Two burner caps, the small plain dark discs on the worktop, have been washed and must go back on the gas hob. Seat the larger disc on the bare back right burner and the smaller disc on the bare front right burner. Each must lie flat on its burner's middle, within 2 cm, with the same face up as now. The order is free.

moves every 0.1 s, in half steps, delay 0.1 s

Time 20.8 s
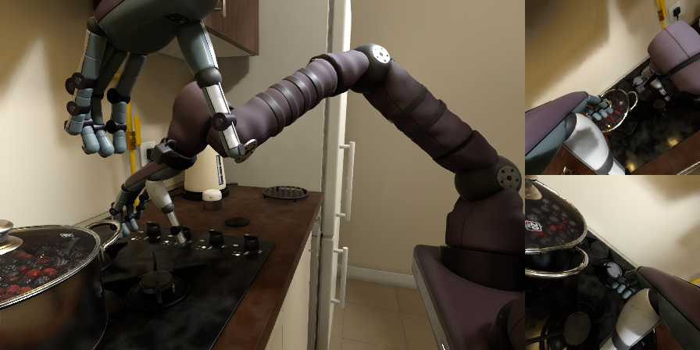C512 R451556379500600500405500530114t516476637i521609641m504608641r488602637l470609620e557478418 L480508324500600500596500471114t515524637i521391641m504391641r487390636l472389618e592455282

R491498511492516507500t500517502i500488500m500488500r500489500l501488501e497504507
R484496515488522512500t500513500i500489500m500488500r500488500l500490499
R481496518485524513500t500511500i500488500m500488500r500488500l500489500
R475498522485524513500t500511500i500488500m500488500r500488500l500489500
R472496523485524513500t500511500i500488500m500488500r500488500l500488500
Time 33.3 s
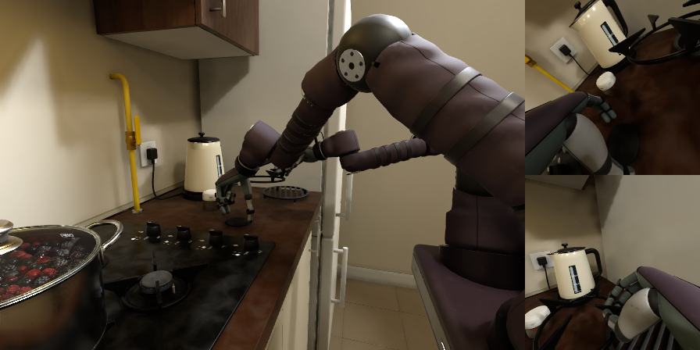C512 R516552510426567494470474592000t518540636i521555639m503550641r486552634l473553621e659521489 L484574457500600501574501433085t515508640i524408641m506408641r491468570l478468563e541481360

L502514496
hold
hold
hold
Lt500496500i500505500m500505500
hold
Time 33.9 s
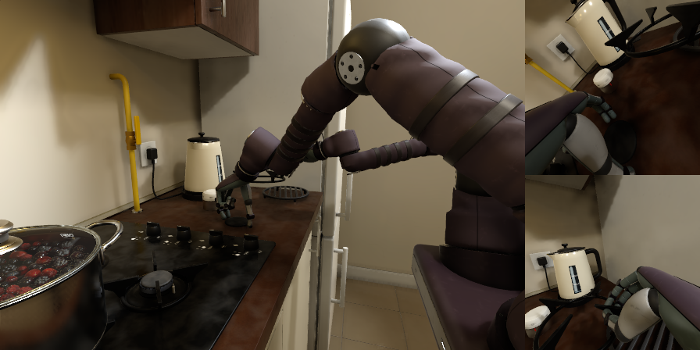C512 R516552510426567494470474592000t518540636i521555639m503550641r486552634l473553621e659521489 L484577457500600501574501433085t515508640i524408641m506408640r491468570l478468563e541482361

Lm500505500
Lt500495500i500505500m500505500
Li500505500m500505500
Lt500495500i500505500m500505500
Lt500495500i500505500m500505500
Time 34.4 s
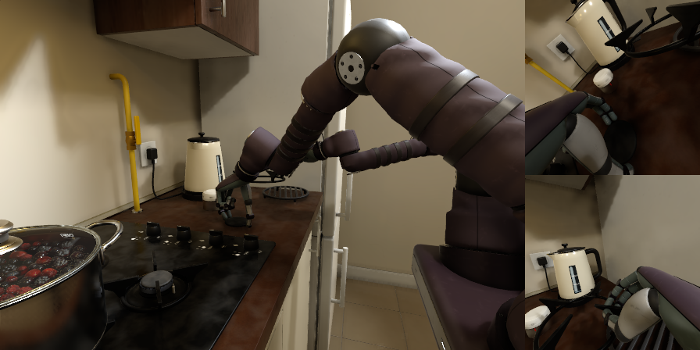C512 R516552510426567494470474592000t518540636i521555639m503550641r486552634l473553621e659521489 L484577457500600501574501433073t515504640i524415641m506416640r491468570l478468563e541482361

Lt500495500i500505500m500505500
Lt499500500i500505500m501500500
Lt500498501i500501500m500501500
Lt500493500i500502499m500503499r500500498l500500498
Lt500488500i499504499m500506499r500500496l500500497
Li499505499
L499500497499500502500t501488500i499506500m500507499r500500496l500499497
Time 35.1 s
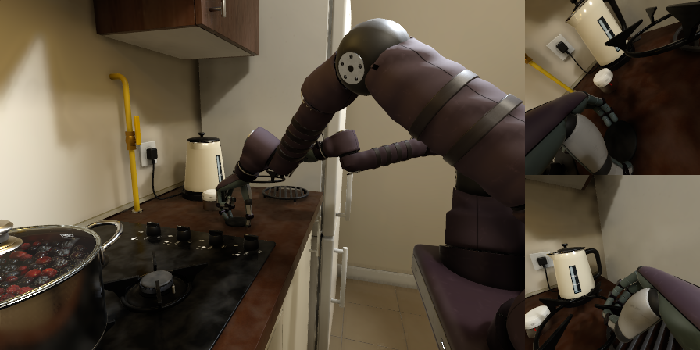C512 R516552510426567494470474592000t518540636i521555639m503550641r486552634l473553621e659521489 L484576457500600501574500433068t515501640i524418640m506418640r491468568l478468561e541482361

L499494497r500499496l500499497
L501488498l500499497
L501480498r500499497l500499497
L501472498t500489500r500499497l500499497
L501472498
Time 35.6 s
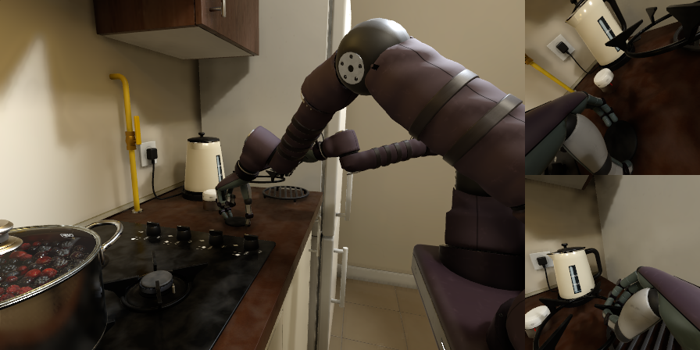C512 R516552510426567494470474592000t518540636i521555639m503550641r486552634l473553621e659521489 L484576457500600500574500433067t516500640i524418641m506418641r491467563l478467556e541482361

Lr500499497l500499497
hold
Lr500499498
Lr500498498l499499499
L502496496
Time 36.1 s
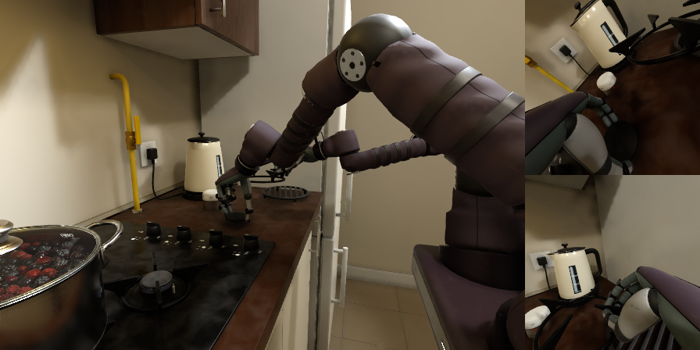C512 R516552510426567494470474592000t518540636i521555639m503550641r486552634l473553621e659521489 L484573457499600500574501433067t516500640i524418641m506418641r491465559l478465552e541481360

L502492496
L497476492
L489456486
L470434473500496500500
L452424456500492500500
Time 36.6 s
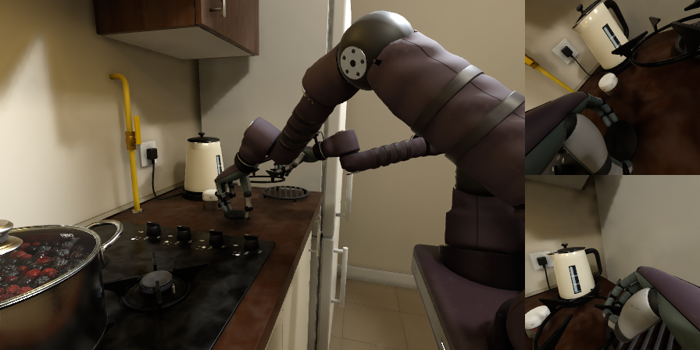C512 R516552510426567494470474592000t518540636i521555639m503550641r486552634l473553621e659521489 L483570456499600500574501433067t516500640i524418641m506418641r491463557l477465552e541480358

L430436440502490501500
L413456426502488501500e471500452
L402480416502488501500
L397490412502486501500
L397496412501486503500
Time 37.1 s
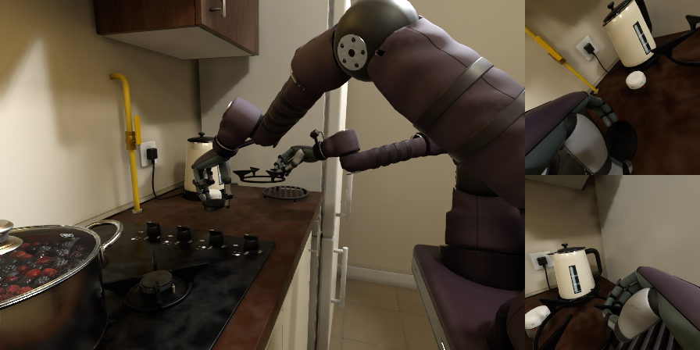C512 R516552510426567494470474592000t518540636i521555639m503550641r486552634l473553621e659521489 L468559444499600501579501438067t516500640i524418641m506418641r491463557l477465552e537479349

L397498412501486503500
L397498412501488503500
L397500412499488502500
L397500412499486502500
L397500412501486503500
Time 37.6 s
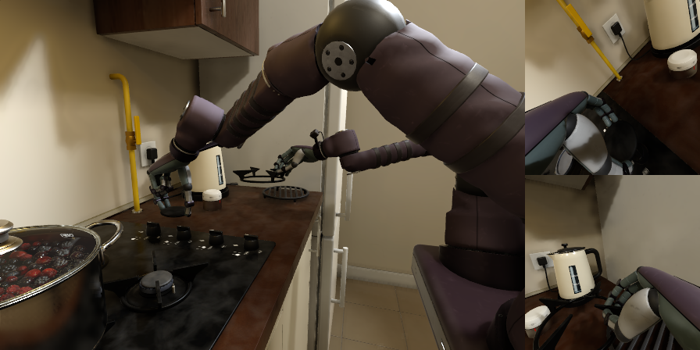C512 R516552510426567494470474592000t518540636i521555639m503550641r486552634l473553621e659521489 L446559426498600501584503446067t516500640i524418641m506418641r491463557l477465552e530482342

L398500410502486501500
L398500410502486501500
L397500412501488503500
L397502412501490503500
L402506416501492503500t499489500i500506499
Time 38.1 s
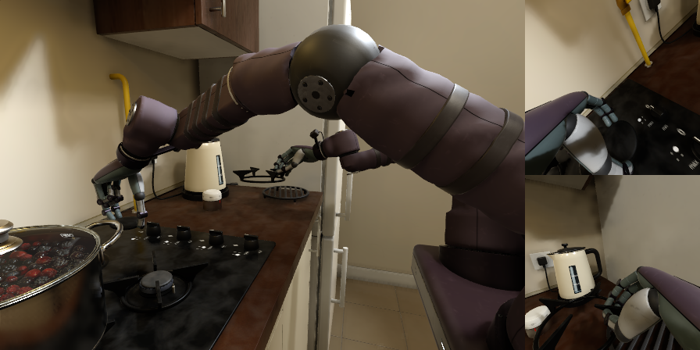C512 R516552510426567494470474592000t518540636i521555639m503550641r486552634l473553621e659521489 L424559408497600501589503454067t516500640i524418641m506418641r491463557l477465552e522491338

L410510422
L426514436
L446514449
R503496497498500504500 L469510466
L486504483
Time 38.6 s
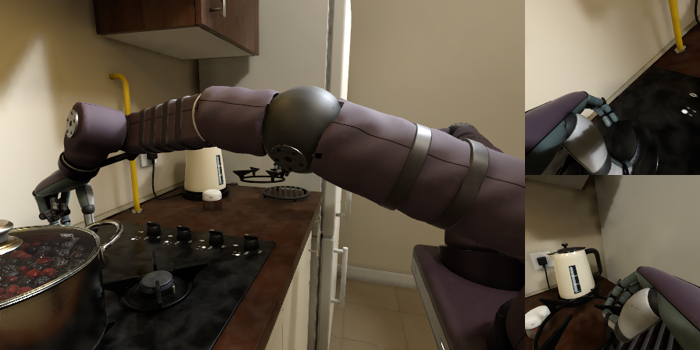C512 R516552510426567494470474592000t518540636i521555639m503550641r486552634l473553621e659521489 L406562394496600502590504457067t515500640i524419641m506418641r491463557l477465552e515507339

hold
hold
hold
hold
hold
L503498497
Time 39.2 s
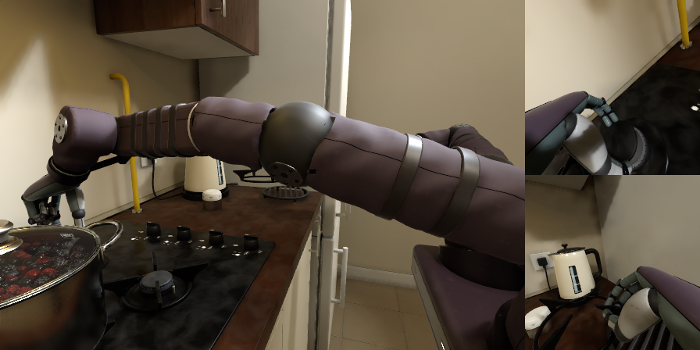C512 R516552510425566494470474592000t518540636i521555639m503550641r486552634l473553621e660522489 L404563392496600502590504457067t515500640i524419641m506418641r491463557l477465552e514510340

L505498498
hold
hold
Lt501489500
hold
hold
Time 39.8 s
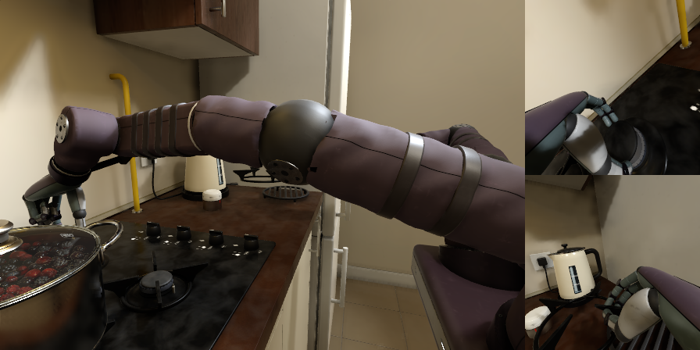C512 R516552510425566494470474592000t518540636i521555639m503550641r486552634l473553621e660522489 L404563392496600502590504457067t515500640i524419641m506418641r491463557l477465552e514509339

L503514497499500497500
L501528498
L501536498498500495500
L501530498
L503520497499500497500
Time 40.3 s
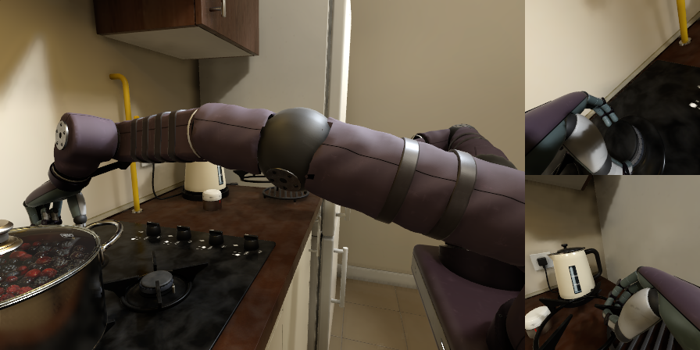C512 R516552510425566494470474592000t518540636i521555639m503550641r486552634l473553621e660522489 L404567392497600501590503457067t515500640i524419641m506419641r491463557l477465552e513512341

L503512497499500497500
L503508497
L503506497
L503504497
hold
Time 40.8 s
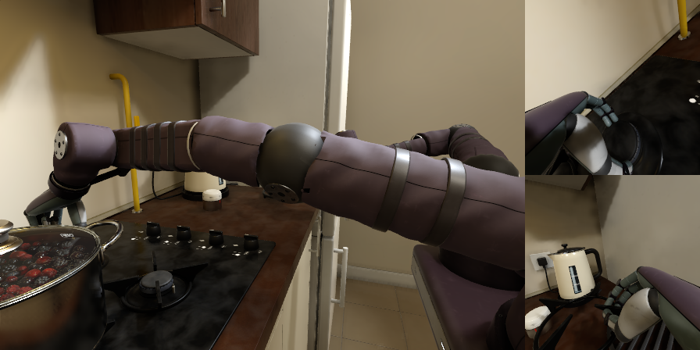C512 R516552510425566494470474592000t518540636i521555639m503550641r486552634l473553621e660522489 L404570393499600500590501457067t515500640i524419641m506419641r491463557l477465552e513516343

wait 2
L503500497t500494500i499503499m500503499
Lt501500500i500500501m500501500
Lt500502500i500498500m500498500
L503500497t500505500i500496500m500496500
Lt500509500i500490500m500490500r500502503l500501503
Lt500508500r500502506l501503506
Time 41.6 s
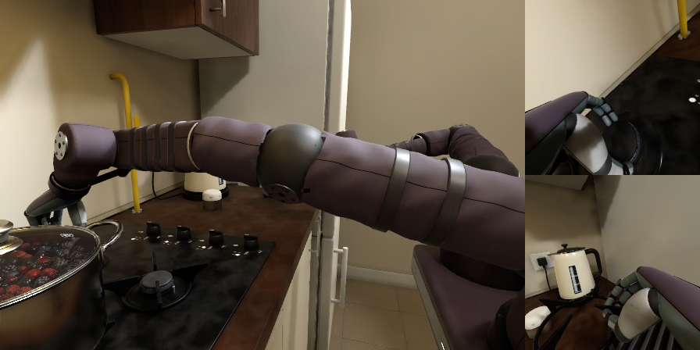C512 R516552510425566494470474592000t518540636i521555639m503550641r486552634l473553621e660522489 L404570392500600500590500457072t516503640i524416641m506416641r491463557l477465552e513516343

Lt500502500i500495500m500495500r500501508l501503507
Lr500501507l501502506
Lr500502506l500501504
Lr500502504l500500503
Lr500501503l500500502
